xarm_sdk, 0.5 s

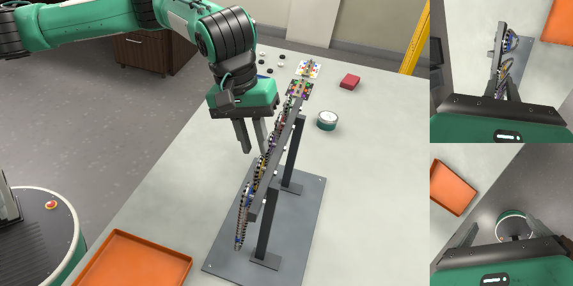R 626 84 223, 0 0 -100, 0 -100 0, 110. L 724 560 267, 27 21 -94, -75 -57 -34, 22. Camera 1124 217 704, -64 42 -64, 51 86 5
right.set_servo_cartesian([625.7, 83.6, 223.0, 179.9, 0.2, 0.0])
right.set_gripper_position(850)
left.set_servo_cartesian([724.2, 560.4, 267.3, -160.1, 0.1, -52.7])
left.set_gripper_position(170)

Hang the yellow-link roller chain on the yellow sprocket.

right.set_servo_cartesian([625.2, 83.4, 223.5, 180.0, 0.1, -0.1])
left.set_servo_cartesian([633.9, 508.2, 276.2, -160.2, 0.1, -52.7])
